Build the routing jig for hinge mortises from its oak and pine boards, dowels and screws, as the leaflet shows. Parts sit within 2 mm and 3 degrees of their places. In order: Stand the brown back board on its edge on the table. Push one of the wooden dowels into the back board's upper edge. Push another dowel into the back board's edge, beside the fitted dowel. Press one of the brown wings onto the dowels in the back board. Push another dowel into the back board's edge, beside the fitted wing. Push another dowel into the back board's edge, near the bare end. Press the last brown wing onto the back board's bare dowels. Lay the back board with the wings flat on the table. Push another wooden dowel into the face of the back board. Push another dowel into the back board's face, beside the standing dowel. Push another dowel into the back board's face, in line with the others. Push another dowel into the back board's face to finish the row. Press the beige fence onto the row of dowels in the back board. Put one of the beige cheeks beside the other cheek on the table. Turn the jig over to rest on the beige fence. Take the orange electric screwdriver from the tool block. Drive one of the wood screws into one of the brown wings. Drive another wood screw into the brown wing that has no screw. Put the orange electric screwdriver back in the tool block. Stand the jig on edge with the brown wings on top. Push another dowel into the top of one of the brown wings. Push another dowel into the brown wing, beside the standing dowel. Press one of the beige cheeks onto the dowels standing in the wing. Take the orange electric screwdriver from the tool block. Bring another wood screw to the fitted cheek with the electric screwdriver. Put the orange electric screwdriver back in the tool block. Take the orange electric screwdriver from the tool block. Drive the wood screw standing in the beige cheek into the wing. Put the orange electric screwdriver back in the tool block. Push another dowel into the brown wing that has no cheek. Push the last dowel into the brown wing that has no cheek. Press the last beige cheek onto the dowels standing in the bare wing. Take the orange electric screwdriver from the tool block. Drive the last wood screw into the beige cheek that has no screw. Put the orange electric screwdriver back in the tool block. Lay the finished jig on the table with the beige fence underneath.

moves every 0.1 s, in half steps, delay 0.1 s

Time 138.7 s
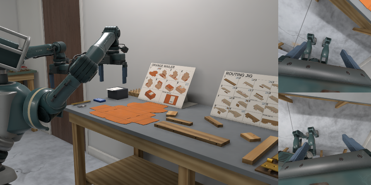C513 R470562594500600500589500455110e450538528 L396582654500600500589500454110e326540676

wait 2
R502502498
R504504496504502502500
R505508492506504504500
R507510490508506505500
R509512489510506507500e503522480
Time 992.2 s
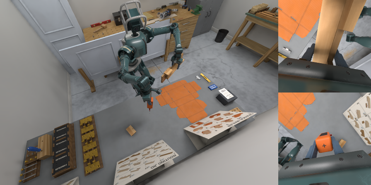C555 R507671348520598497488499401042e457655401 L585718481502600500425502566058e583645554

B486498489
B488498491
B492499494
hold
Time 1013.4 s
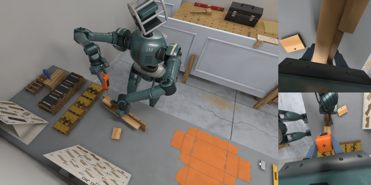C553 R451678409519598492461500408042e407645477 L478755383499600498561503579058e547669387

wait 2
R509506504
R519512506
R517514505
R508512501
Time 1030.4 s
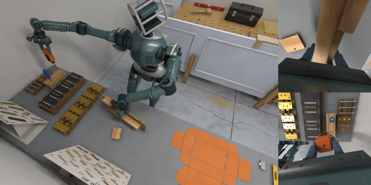C553 R329688483496598482403500523042e392661526 L478755383499600498561503579058e547669387

R465550515497516501500
R484546502497510501500
R496528498
R501508494500502500500
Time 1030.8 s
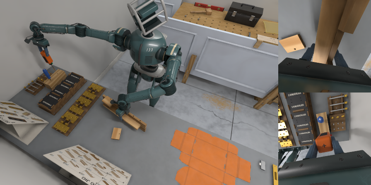C553 R318698489492598481408500539042e391663523 L478755383499600498561503579058e547669387

R502498496
hold
hold
hold
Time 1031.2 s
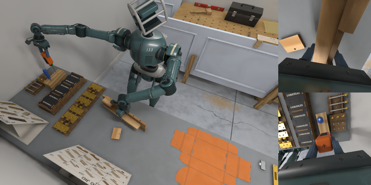C553 R318699488492598481408500539042e391664523 L478755383499600498561503579058e547669387

hold
hold
hold
hold
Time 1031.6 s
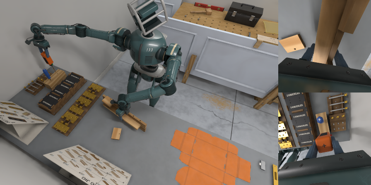C553 R318699488492598481408500539042e391664523 L478755383499600498561503579058e547669387

hold
hold
hold
hold
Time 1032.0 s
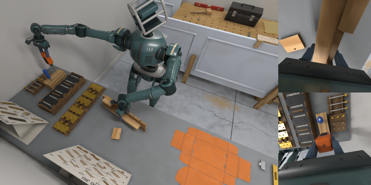C553 R318699488492598481408500539042e391664523 L478755383499600498561503579058e547669387

R507502499
R514508497e506504531
R511510496
R504510495
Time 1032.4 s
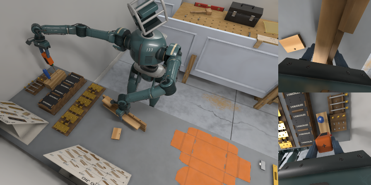C553 R319700488492598481408500539042e392664526 L478755383499600498561503579058e547669387

R500510496
R499508497
R498510499
R500514500
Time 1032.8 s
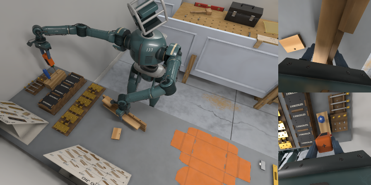C553 R320703487492598481408500539042e392665527 L478755383499600498561503579058e547669387

R500510500
hold
hold
hold
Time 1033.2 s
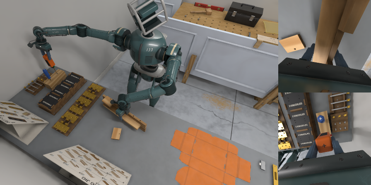C553 R320705487492598481408500539042e392666527 L478755383499600498561503579058e547669387

hold
R500516500
R500534500
R500552500
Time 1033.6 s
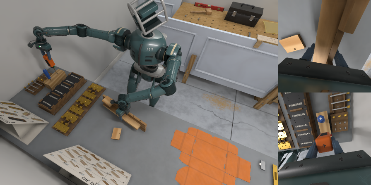C553 R320705487492598481408500539042e392666528 L478755383499600498561503579058e547669387

R495574502
R492586503
R498542499498500499524
R503512497
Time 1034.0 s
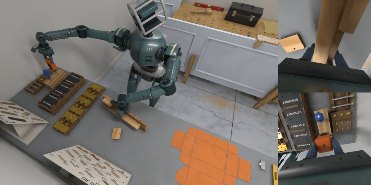C553 R319717488493598481408501540042e392669530 L478755383500600498561502579058e547669387

hold
hold
hold
hold
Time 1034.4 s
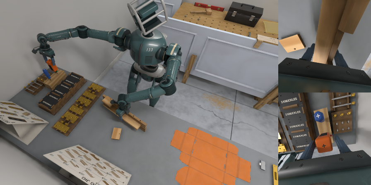C553 R320719487492598481408500540066e392670530 L478755383499600498561503579058e547669387

hold
hold
hold
hold
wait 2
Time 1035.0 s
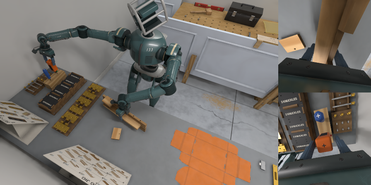C553 R320718487492598481408500540066e392670530 L478755383499600497561503579058e547669387

hold
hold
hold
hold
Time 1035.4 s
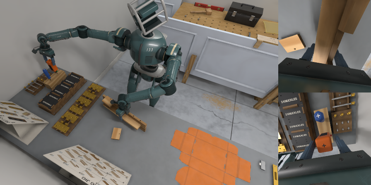C553 R320718487492598481408500540066e392670530 L478755383499600497561503579058e547669387

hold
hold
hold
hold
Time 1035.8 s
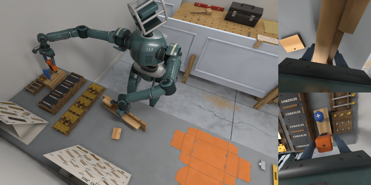C553 R320718487492598481408500540066e392670530 L478755383499600497561503579058e547669387

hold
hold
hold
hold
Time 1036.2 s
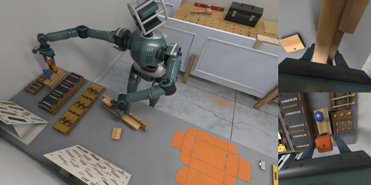C553 R320718487492598481408500540066e392670530 L478755383499600497561503579058e547669387

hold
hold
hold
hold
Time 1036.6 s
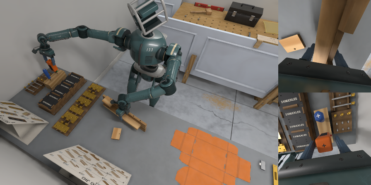C553 R320718487492598481408500540066e392670530 L478755383499600497561503579058e547669387

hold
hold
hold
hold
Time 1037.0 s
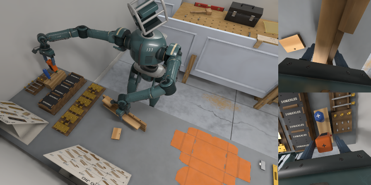C553 R320718487492598481408500540066e392670530 L478755383499600497561503579058e547669387

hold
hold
L502504501498500499510
L502502501498500499504
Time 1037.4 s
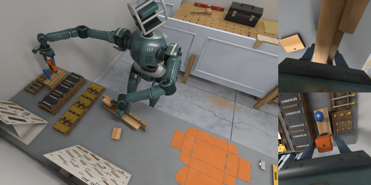C553 R320718487492598481408500540066e392670530 L478755383499600497561503579058e547669387

L500500500
L503496499500500500500
L514496489
L527498477
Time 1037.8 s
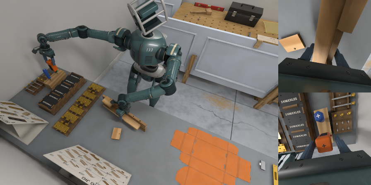C553 R320718487492598481408500540066e392670530 L478755383499600497561503579062e547669387

L540500469503500499500
L544500465
L547500462503500499500
L545500463503500499500
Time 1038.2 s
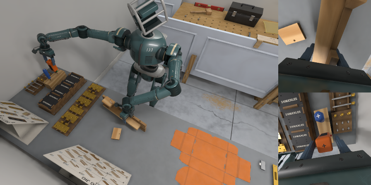C553 R320718487492598481408500540066e392670530 L487755376500600498561502579062e554669385

L538500468
L530500476503500499500
L516500487
L506500496501498498460
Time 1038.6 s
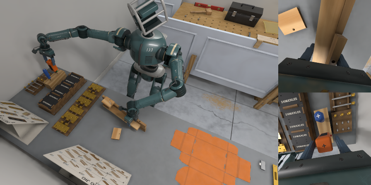C553 R320718487492598481408500540066e392670530 L494755370500600500561500579062e561669384

L503500499500498500460
L503500499500500500460
L501500498500500500460
L501500498500500500460
L501500498500500500460
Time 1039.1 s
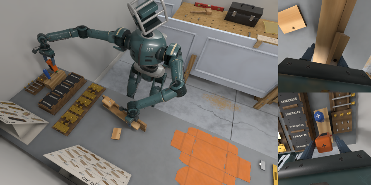C553 R320719487492598481408500540066e392670530 L495755370500600500561500579058e562669384

hold
hold
hold
hold
hold
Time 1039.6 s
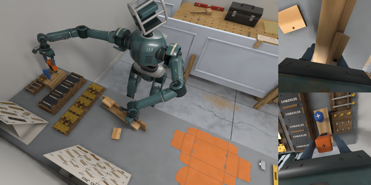C553 R320719487492598481408500540066e392670530 L495755370500600501561499579058e562669384

hold
hold
hold
hold
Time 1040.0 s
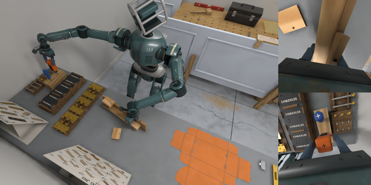C553 R320719487492598481408500540066e392670530 L495755370500600501561499579058e562669384

hold
hold
hold
hold
hold
